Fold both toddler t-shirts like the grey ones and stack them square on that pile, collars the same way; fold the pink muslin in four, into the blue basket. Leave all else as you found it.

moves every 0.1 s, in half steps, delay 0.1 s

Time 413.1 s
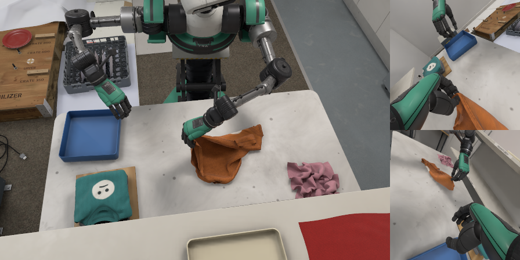C558 R436729412500600500578500438040t515520624i521574625m504574625r487575621l472577609e387702500 L504738387504600501600496508000t517454621i520440626m504445625r488448622l472447609e583712443

L463530520499510483500
L465534519499512483500
L467538518500512482500
L468540517500510482500
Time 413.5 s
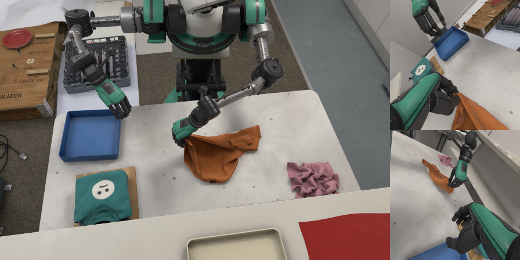C558 R436729412500600500578500438040t515520624i521574625m504574625r487575621l472577609e387702500 L497745390516599499599484500000t517454621i520440626m504445625r488448622l472447609e574711442

L470542516498510481500
L475546516498510481500e459490502
L476548516498510481500e460484504
L479544512497508484500e461486505
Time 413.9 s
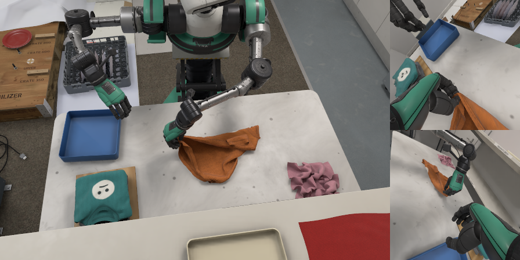C558 R436729412500600500578500438040t515520624i521574625m504574625r487575621l472577609e387702500 L491754394530595497595470492000t517454621i520440626m504445625r488448622l472447609e564711442

L483540510498506486500e463492506
L490530507498504490500e472496502
L493522503498504492500
L496510502
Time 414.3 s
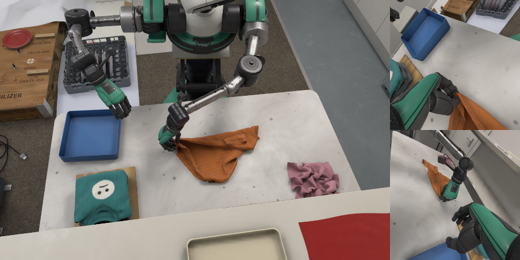C558 R436729412500600500578500438040t515520624i521574625m504574625r487575621l472577609e387701500 L488763396540591494591459488000t517454621i520440626m504445625r488448622l472447609e556709443

hold
hold
hold
hold
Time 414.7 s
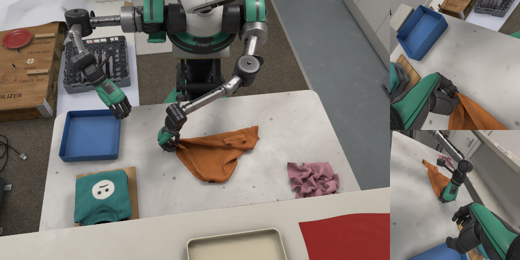C558 R436729412500600500578500438040t515520624i521574625m504574625r487575621l472577609e387701500 L487764396542591494590458487000t517454621i520440626m504445625r488448622l472447609e555709443

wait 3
L496502502t502480490m500507497
L490502502t500489495i500514495m500504498r500497500l500497500
L486500502t499508502i500501499m500494500r500489500l500491500
L487498502t498521503i500491499m500488500r500483501l500486500
L494498501t497524503i500489499m500486500r500488500l500489500
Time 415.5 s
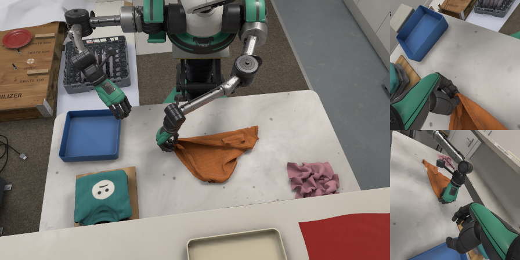C558 R436729412500600500578500438040t515520624i521574625m504574625r487575621l472577609e387701500 L486765396542591494590458487000t517455621i521440626m504444625r488445622l472444609e553709444

L498498501m500490501r500491500l500490500
Lt499507501i500496501l501494500
Lt500500501i500500501m500499501
hold
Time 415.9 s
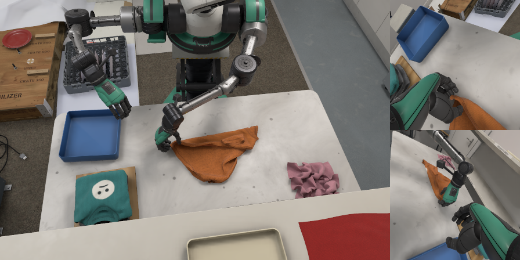C558 R436729412500600500578500438040t515520624i521574625m504574625r487575621l472577609e387701500 L485765396542591494590458487032t514477624i521430625m504430625r488431622l472430610e552709444

Ll500499500
hold
L500494500501498502500t500503500i500497500m500497500r500497500l500497500
L498482501500498504500t500505500i500495500m500495500r500495500l500495500
L498468501501496506500
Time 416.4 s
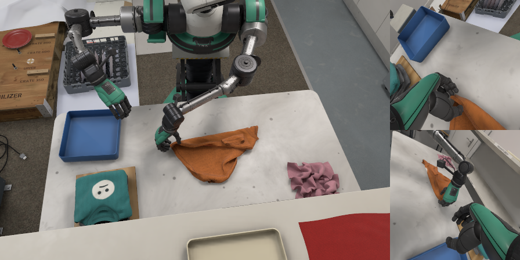C558 R436729412500600500578500438040t515520624i521574625m504574625r487575621l472577609e387701500 L485764396541591494590459488033t515477625i521429626m504429626r487429622l473427610e552709444

L500454500502494513500
L504446498502490514500e533476491
L511450495502482513500e538474491
L520456491499476512500
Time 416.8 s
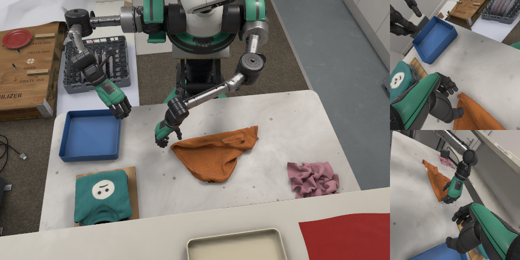C558 R436729412500600500578500438040t515520624i521574625m504574625r487575621l472577609e387702500 L485754396533594497594467493040t515481625i521426626m504425626r487425622l473423610e557706443

L533458486498474510500
L546462480500474509500
L555466476500474509500
L562468473498474510500
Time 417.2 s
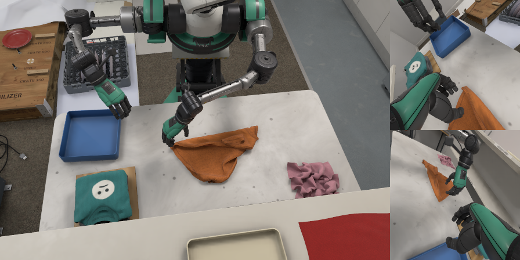C558 R436729412500600500578500438040t515520624i521574625m504574625r487575621l472577609e387702500 L492746393526596502596474512040t515481625i521426626m504425626r487425622l473423610e568702441

L569472472498474510500
L572478470498474510500e569494509
L572484470500474509500e566496513
L570486471500474509500e560500514
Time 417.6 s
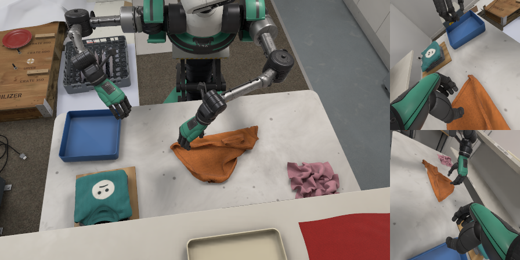C558 R436729412500600500578500438040t515520624i521574625m504574625r487575621l472577609e387701500 L507740387518598504593482532040t515481625i521426626m504425626r487425622l473423610e583702443

L567494473500474509500e556506515
L563496474497474508500
L562500477495474504500
L562500477497472504500
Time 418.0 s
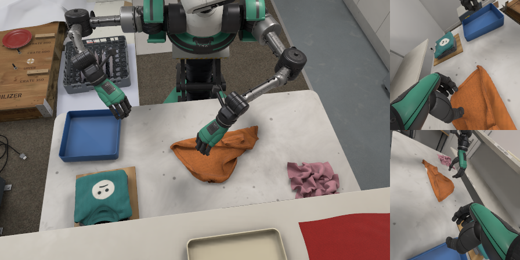C558 R436729412500600500578500438040t515520624i521574625m504574625r487575621l472577609e387701500 L521739381511599506586488550040t515481625i521426626m504425626r487425622l473423610e596702446

L562500477497472504500
L562500477496472502500
L565500478496472502500e538496520
L567500477497474504500e536496520
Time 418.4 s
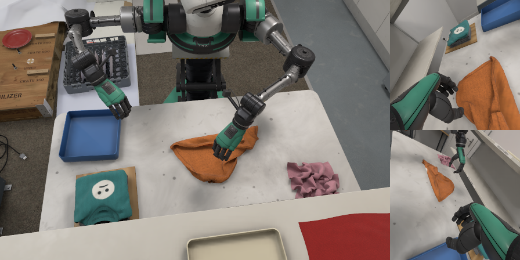C558 R436729412500600500578500438040t515520624i521574625m504574625r487575621l472577609e387701500 L535739376507600505574491567040t515481625i521426626m504425626r487425622l473423610e605703450

L567502477497474504500e534500521
L567502477495472503500e532502520
L568504476495472503500e533502522
L570502476497472504500
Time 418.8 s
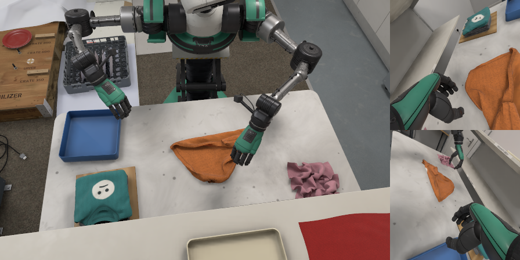C558 R436729412500600500578500438040t515520624i521574625m504574625r487575621l472577609e387701500 L550739371504600503558495581040t515481625i521426626m504425626r487425622l473423610e612703455

L570504476497474504500
L568504476496474502500
L564506481496476502500
L552504484496480502500
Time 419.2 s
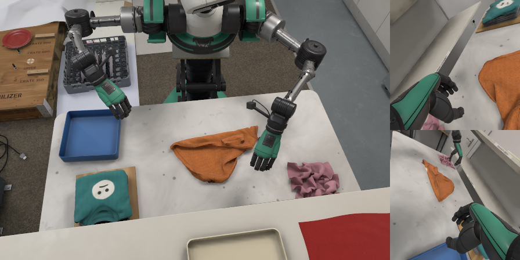C558 R436729412500600500578500438040t515520624i521574625m504574625r487575621l472577609e387702500 L565741366501600501541498591040t515481625i521426626m504425626r487425622l473423610e617704459

L539504488496486502500
L523502492498490501500
L512500497
hold
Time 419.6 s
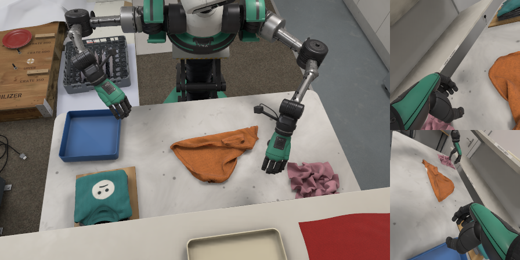C558 R436729412500600500578500438040t515520624i521574625m504574625r487575621l472577609e387702500 L572741364500600500532500595040t515481625i521426626m504425626r487425622l473423610e620704461

hold
hold
R507502497500504500500 L493500499t500498500i500502500m500502500r500502500l500502500
R518504491500510500500 L486502498
R529508486500516500500 L477504498500498500500
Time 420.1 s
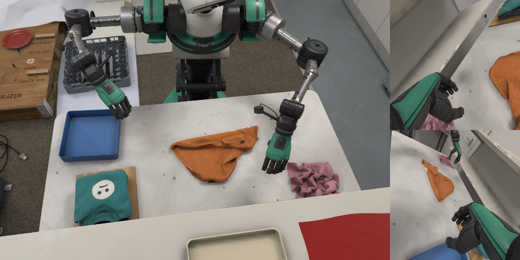C558 R437729411500600500577500437040t515520624i521574625m504574625r487575621l472577609e387702500 L572741364500600500532500595040t515480625i521426626m504426626r487425622l473424610e620704461

R539512479500522500500 L470506497500496500500e486494489
R546516476500528500500 L461508496500496500500e482494484
R552518475498532501500 L460508495500494500500e479498483
R552522475498532501500 L458512496500494500500e478502482
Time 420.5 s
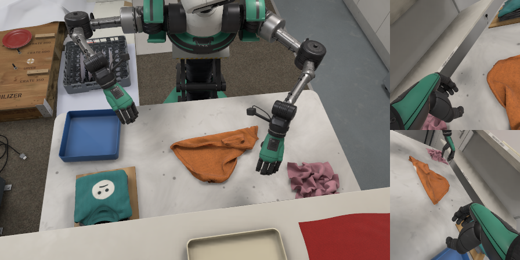C558 R445731407500600501566500425040t515520624i521574625m504574625r487575621l472577609e388702495 L566743363500600500530500596036t515479625i521427626m504427626r488427622l473425610e617704458

R551522476499532498500 L460512495500496500500e479500483
R549524477499532498500 L458516496500496500500
R550524479498532501500 L458514496500494500500
R548526480498532501500 L463516496500494500500
